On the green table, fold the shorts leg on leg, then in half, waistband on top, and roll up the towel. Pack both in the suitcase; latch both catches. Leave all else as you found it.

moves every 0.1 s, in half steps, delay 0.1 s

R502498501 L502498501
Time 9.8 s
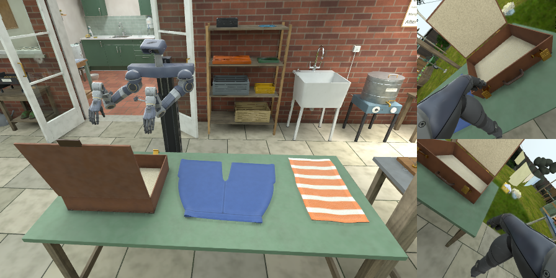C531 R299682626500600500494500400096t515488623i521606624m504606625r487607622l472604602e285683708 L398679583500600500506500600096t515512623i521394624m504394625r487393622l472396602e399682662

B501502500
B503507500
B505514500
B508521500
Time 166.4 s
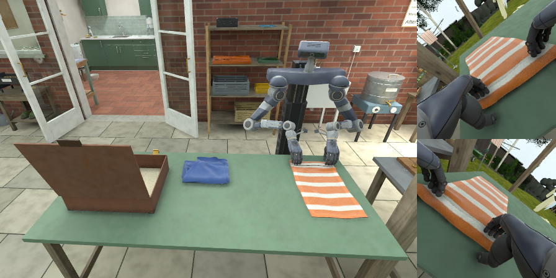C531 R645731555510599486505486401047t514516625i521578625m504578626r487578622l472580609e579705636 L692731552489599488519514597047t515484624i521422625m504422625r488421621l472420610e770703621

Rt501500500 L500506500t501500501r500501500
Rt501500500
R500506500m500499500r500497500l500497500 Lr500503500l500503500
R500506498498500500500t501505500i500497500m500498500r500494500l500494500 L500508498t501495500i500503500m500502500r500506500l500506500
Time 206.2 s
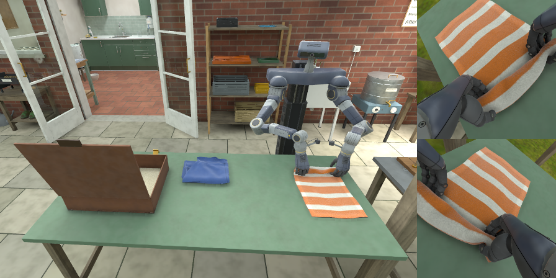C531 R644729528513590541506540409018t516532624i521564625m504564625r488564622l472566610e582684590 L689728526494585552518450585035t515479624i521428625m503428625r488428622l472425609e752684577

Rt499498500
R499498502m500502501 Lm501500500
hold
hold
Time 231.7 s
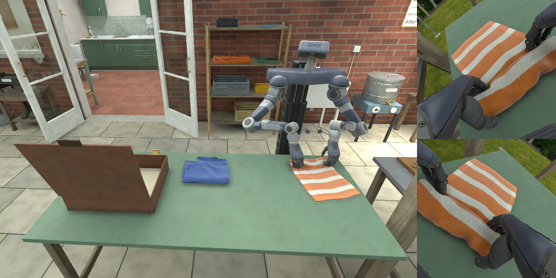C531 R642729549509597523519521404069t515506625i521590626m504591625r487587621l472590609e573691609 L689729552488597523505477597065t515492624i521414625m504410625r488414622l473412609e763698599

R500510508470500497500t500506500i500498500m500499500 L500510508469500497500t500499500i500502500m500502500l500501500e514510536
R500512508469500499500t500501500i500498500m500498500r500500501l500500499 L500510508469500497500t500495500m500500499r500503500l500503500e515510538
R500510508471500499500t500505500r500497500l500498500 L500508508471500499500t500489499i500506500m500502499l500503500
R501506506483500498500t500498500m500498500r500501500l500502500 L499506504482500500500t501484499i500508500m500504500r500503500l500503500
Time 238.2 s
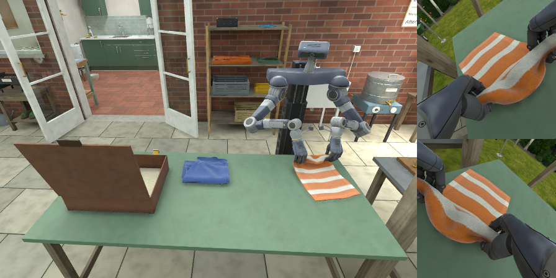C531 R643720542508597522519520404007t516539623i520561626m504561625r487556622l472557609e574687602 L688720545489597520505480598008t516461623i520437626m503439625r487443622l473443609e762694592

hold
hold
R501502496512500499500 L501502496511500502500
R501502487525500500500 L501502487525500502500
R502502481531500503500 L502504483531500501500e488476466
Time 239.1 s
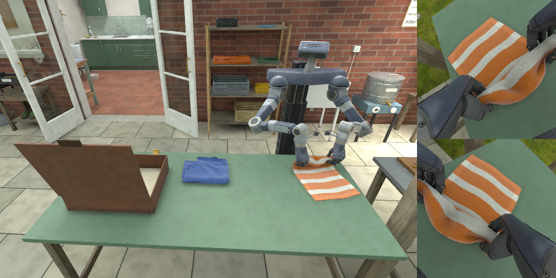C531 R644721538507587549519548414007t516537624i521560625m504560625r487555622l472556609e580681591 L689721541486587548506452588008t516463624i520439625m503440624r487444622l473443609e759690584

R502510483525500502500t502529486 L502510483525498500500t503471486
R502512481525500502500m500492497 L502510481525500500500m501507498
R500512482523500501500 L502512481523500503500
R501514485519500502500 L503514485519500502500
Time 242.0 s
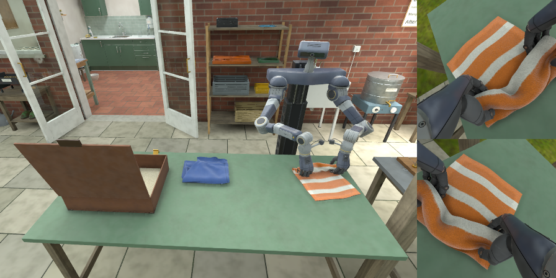C531 R646726524507586550518548414029t515525624i521568625m504569625r487569622l472571609e587678583 L690727528487586549505451587028t514475625i521432626m504432626r487432622l472430609e755686579

R502494491481500498500i500502500 L500494492480500501500t500502500r500498500
R502496491479500499500t501498500i500502500m500502500r500502500l500502500 L500496492479500499500t500502500i500497500m500498500r500498500
R501496494475500500500e482510521 L502496491475500498500l500499500
R499496494469500499500t500498500i500502500m500502500r500502500l500502500 L501496494469500497500t500502500i500498500m500498500r500498500l500498500
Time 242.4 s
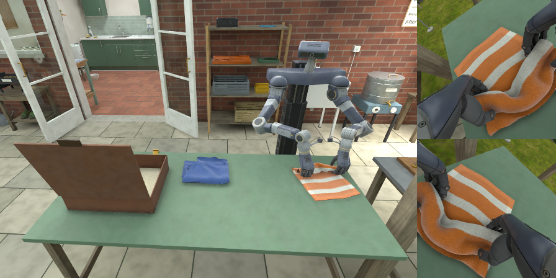C531 R646726521508594534519532407035t515522624i521572625m504572625r487572622l472574609e585680586 L690726524488594533505468594034t515478625i521428626m504428626r487428622l472426609e757688582

R501496496467500498500m500501500 L501496496467500498500
R501496496467500498500t500498500i500502500m500502500r500502500l500502500 L501496496467500498500t500502500i500499500m500498500r500498500l500498500
R501496496467500498500m500501500 L501498496467500498500i500499500e514516525
R501498496469500497500 L499498496471500499500
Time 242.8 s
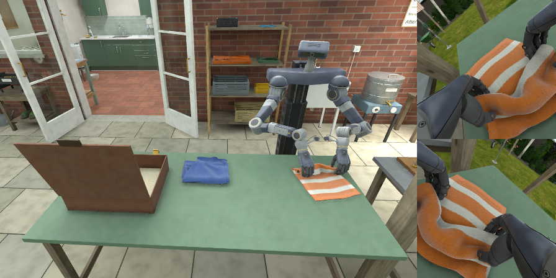C531 R646725518509599510519508402039t515520624i521574625m504574625r487574622l472576609e580685593 L690725522490599509505492600038t515480625i521427626m504426626r487426622l472424610e760692588

R501498498481500498500 L500496498482500500500
hold
R500500502
hold
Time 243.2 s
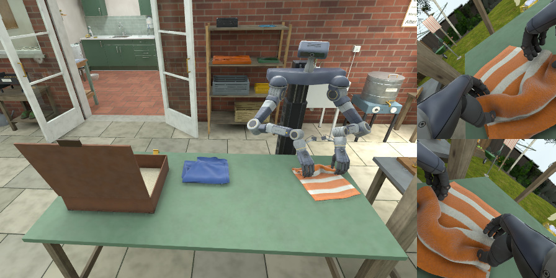C531 R646725517510599495519493402040t515520624i521574625m504574625r487575622l472577609e579689599 L690725520490599494505506600040t515480625i521426626m504426626r487425622l472423610e761694591

hold
hold
R500486502e494488493 L500488502
R500474500 L500476500
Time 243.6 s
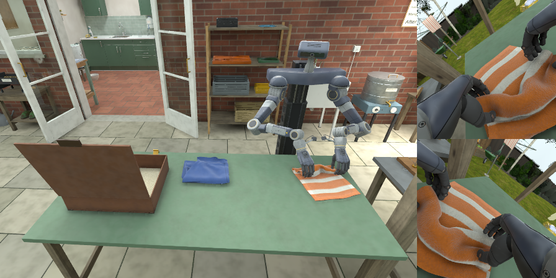C531 R646725517510599496519494402040t515520624i521574625m504574625r487575622l472577609e579689599 L690725520490599494505506600040t515480625i521426626m504426626r487425622l472423610e761694591

R500468498 L500468498
R501468496 L499468496
R502478489 L500478490
R504490481500498498500 L500490484
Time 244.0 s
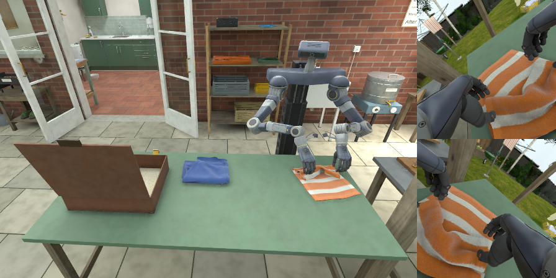C531 R646718516511599496519494402040t515520624i521574625m504574625r487575622l472577609e578686596 L690718519490599494505506600040t515480625i521426626m504426626r487425622l472423610e761692589

R507496468501496498500 L505496468502500501500
R510498453503496497500 L506498455503500503500
R515498441503496497500 L508498445503500503500e494478475
R516498435503496497500t500501500i500499500r500499500l500499500 L508498437503500503500i500501500m500501500r500501499l500501500e491472469
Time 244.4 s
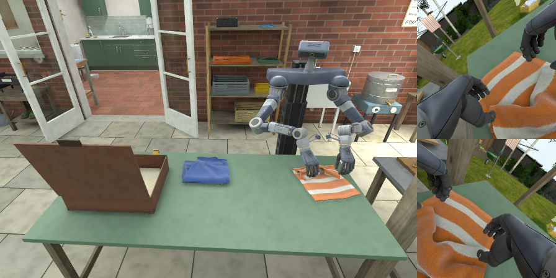C531 R648718507512599498522495402040t515520624i521574625m504574625r487575622l472577609e581683591 L691718511489599496505504600040t515480625i521426626m504426626r487425622l472423610e760689585

R515498433503494497500m500499500 L507496435501500506500e485474471
R514496435503494495500 L508498437501500506500
R511496442 L507498443
R511500448 L505500452500500502500
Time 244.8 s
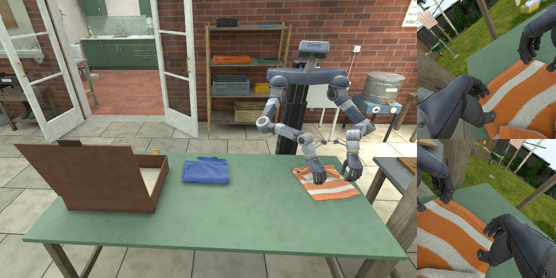C531 R652717492515599502525498403038t515520624i521574625m504574625r487574622l472576609e590676581 L692718496485599499505502600039t515480625i521427626m504426626r487426621l472424610e757684579

R506508455 L505508458t500499500
R504520462500500500500 L505518462
R504532464 L504532466
R503538469 L503540469
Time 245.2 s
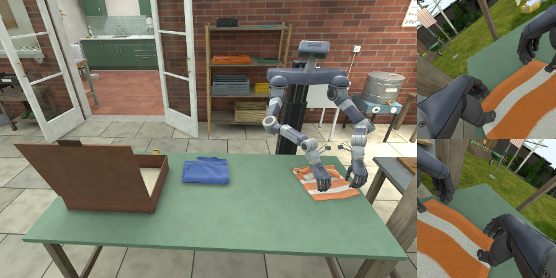C531 R653721481515599503526499403038t515520624i521573625m504574625r487574622l472576609e599673575 L693721486485599499505501600038t515480625i521427626m504427626r487426621l472424610e753681575

R501534477 L503536477
R501524485 L503524485
R501512496 L501512496
hold
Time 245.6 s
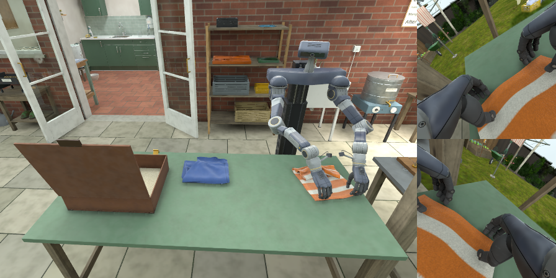C531 R654728476515599503526499403038t515520624i521573625m504574625r487574622l472576609e608672573 L694728481485599499505502600038t515480625i521427626m504427626r487426621l472424610e749681573

L500498502
hold
L499498502
R499504504 L500504508
R500508508 L499508513
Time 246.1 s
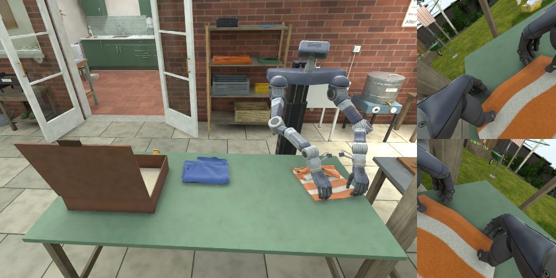C531 R654728476515599502526498403038t515520624i521573625m504574625r487574622l472576609e608673573 L694728481485599499505502600038t515480625i521427626m504427626r487426621l472424610e748681573

R498510511 L499510513e504502501
R498510509e497502503 L498510511
R497506505e502498500 L499506506
R499502504e506498499 L499504504
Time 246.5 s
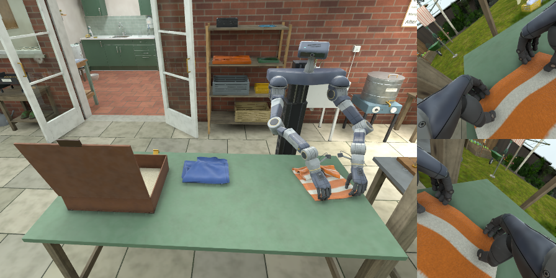C531 R653731477515599502526498403038t515520624i521573625m504574625r487574622l472576609e607674573 L694731483485599499505502600038t515480625i521427626m504427626r487426621l472424610e750682574

R501504504e508498498 L501504504
R501504504 L499506504t500501500
Lm501500500
Rt500499500r501500500
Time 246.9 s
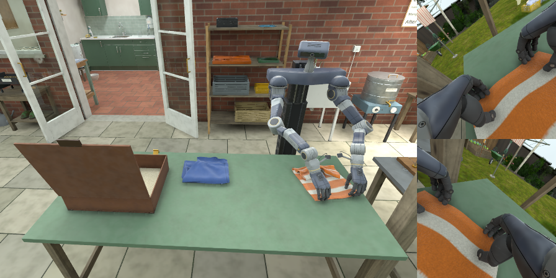C531 R653731477515599502526498403038t515521624i521573625m504573625r487574622l472576609e607674573 L694731483485599498505502600038t515479624i521427626m504426625r487426621l472424610e750683575

Rr501497500l500497500 Lt501500500i500501500r500503500l500503500
Rt500507499i500496499m500499500r500494500l500494500 Lt501494499i500503499m500502499r500506500l500506500
Rt501514498i500492499m500497500 Lt501489498i500506499m500503499
Rt502519496i500490498m500495499 Lt501486497i500507498m500504499
Rt502519495i500490498m500494499r500497500l501498500 Lt501486497i500507499m500504500r500502500l501502500
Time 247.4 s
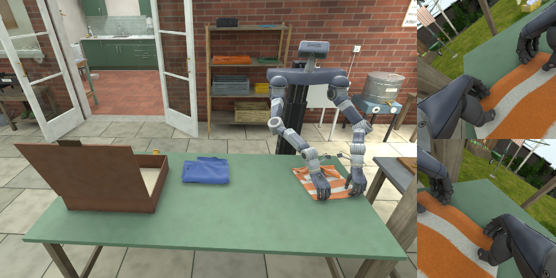C531 R653731477515599502526498403031t515525624i521570625m504572625r487570622l472571609e607674573 L694731483485599498505502600032t515475624i521430625m504428624r487431621l472429610e750683575

Ri500492498m500494499r500496500l501496500 L500502502t501484495i500509498m500505499r500502500l501502500
Rt500505499r500495500 Lt501485495i499509498m500506499r500503500l500503500
Rt499500501i500498500m500496500r500495500l500496500 Lt501490497m500506500r500504500l500504500
R499502502500500500500t499500500i500498500m500497500l500497500 Lt500494498i500505499m500505500r500504500l500504500
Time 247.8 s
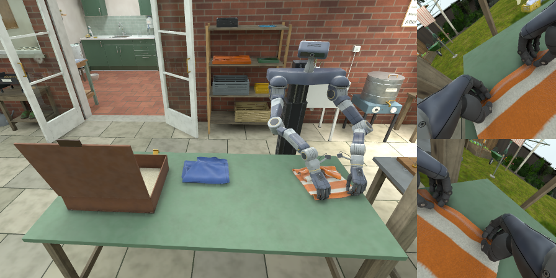C531 R654731477515599502526498403005t517542619i521560623m504566624r487565622l473567609e607674573 L694732483485599498505502600007t517458619i521439623m505433623r487434621l473432610e750683575

Rt499501500m500497500r500497500l500497500 Lt501495499i500505499r500504500l500504500
Rt500504499i499497500m500496500r500497500l500497500 Lt501494499i500507499m500504500r500503500l500503500
R497502505500500500500t500506499i499496500 Lt501493498r500503500l500503500
Rt500509497i499494499m500496499r500498500l500498500 L500502502498500499500t501490496i500510497m500505499r500503500l500503500
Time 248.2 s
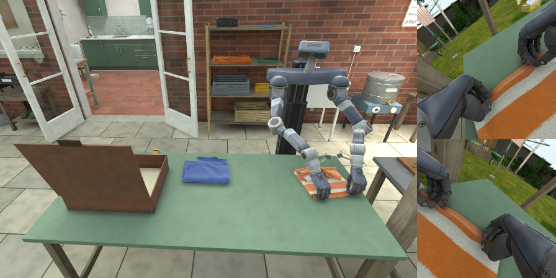C531 R654731477515599502526498403004t517542620i521559623m504563624r487561622l473563609e607674573 L694732483485599499505502600002t517456620i521440624m505437624r487438621l472436610e750683575

Rt501514494i500490497m500494498r500497500l500497500 Lt501489495i500511497m500505499r500503500l500503500
R497502505498500500500t501515493i500489496m500494498 Lt501486494i499512496m500505498
Rt502517493i500488496m500495499r500497500l500498500 Lt501484493i499513496m500506499r500502500
Ri499487496m500495499l500498500 L501502504500500500500t501483492i499514495m500506498l500502500
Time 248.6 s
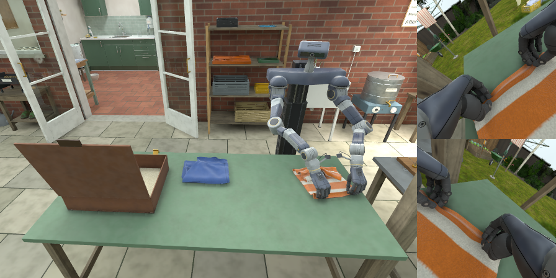C531 R654731477515599501526497404000t517544620i521558624m504559623r488559622l472560609e606674574 L694732483485599497505504600001t517456620i521441624m505440624r487441621l472440610e750683575

R499502502500500498500t501517492r500498500 L501502504t502483492r500502500
Rt501519491i499485495m501494498r500497500l500497500 Lt502482492i499515495m500507498l500502500
Ri500485494m501494498 L500502502500500500500r500502500
Ri500484494r500498500l500498500 Lt502481491i499516494l500501500
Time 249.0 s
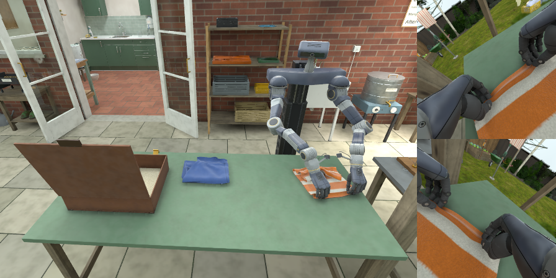C531 R654731477516599500526496404000t517544621i520558625m504557624r488555622l472557609e606675574 L694731483485599497505504600000t517456621i521440625m504440624r487444621l472442610e750683575

Rt502520490m500493498r500498500l500498500 Li500517494m500508497r500502500l500502500
Lt502480490
R499502504t501520490i498484494 L500502502
Rt501521490i498483493m500493497r500499500l500499500 L500500502r500501500
R497502505r500499500 Li498517493m501508497
Rl500499500 Lt501479490l500501500
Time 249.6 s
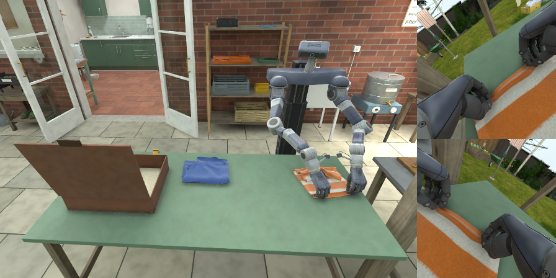C531 R654731477516599500526495404000t517545621i520558625m504556624r488553622l472555609e606675574 L694731483485599497505504600000t518456621i522441625m504442624r487446621l472444610e750683575

R497502503i500482493r500499500 Lr500501500
Rt502521489 Lm500508497
Li499518493
Rm501493497r500499500l500499500
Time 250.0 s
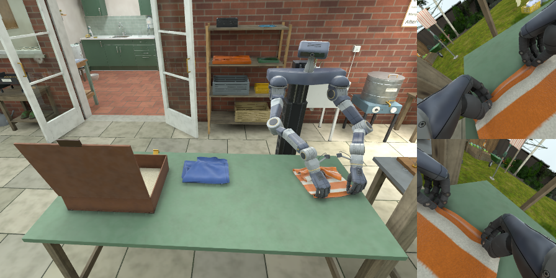C531 R654731477516599500526496404000t518546621i523557626m503555624r488552622l472554609e606675574 L693731483485599497505504600000t517455621i521440626m504442625r487447621l472445610e750683575

Rt501520490 L500500502t501482492i499517494r500501500
R497498505496502501500t500513494i497487495m501496498r500501500l500501500 L501496504496500499500t500487495i499514496m500506498l501501500
R497494505494500501500t498498500i498496498m500501500r500506500l500505500 L501494504494500499500t500490496i499512496m500505498
R499492504t497489503i499501500m500504501r500507499l501506500 L500492502t499495498i499509497m500503499r500498500l500498500
R501492504500500500500t498486503i500503499m500507501r500507499l500508500 L499490502500500500500t498505501i499502499m500499500r500493501l500495500
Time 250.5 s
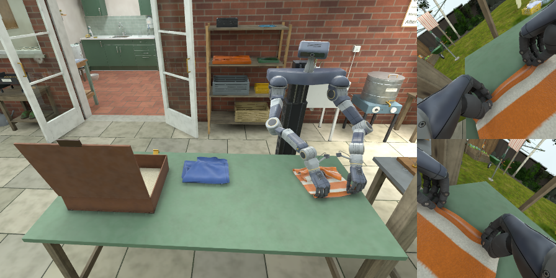C531 R653730477516599497526493404000t517544622i521558626m504556624r488555622l472556609e604675575 L694731483485599494505506600000t517456622i522441626m504442625r487448621l473446610e751684576

R501494506t498485503i500506500m500507501r500507500l500506500 L499492504502500500500t498511502i499498499m500496500r500492500l499491500
R499496506502500500500t499492501l500506500 Lt498512502i500497499r500492500l500494500
R498498509t500495500i500505500m500504500r500506500l500506500 L499498504t499513502i500493500m501493500r500493500l501493500
R500498508t500497500i500504501m500503500r500505500l500506500 L499498506t499507501i500495500m501496500l501495500
